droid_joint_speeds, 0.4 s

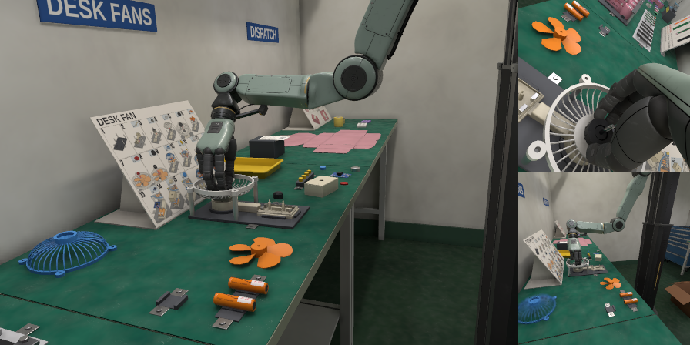R joints 3 17 77 37 -96 -91, 554 96 875, -1 0 -100, -2 100 0, 35, tips 19 28 149, 31 81 150, 8 82 150, -13 49 70. Torso joints 782. Base. Camera 88 969 1156, 38 -89 -25, -93 -37 -6

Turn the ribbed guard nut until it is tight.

[-0.05, -0.46, 0.61, -0.29, 0.76, 1.40, 0.83, 0.000, 0.000, 0.000, 0.000, 0.000, 0.000, 0.000, 0.000, 0.000, 0.000, 0.007, -0.006, 0.000, 0.000, 0.000, 0.000]
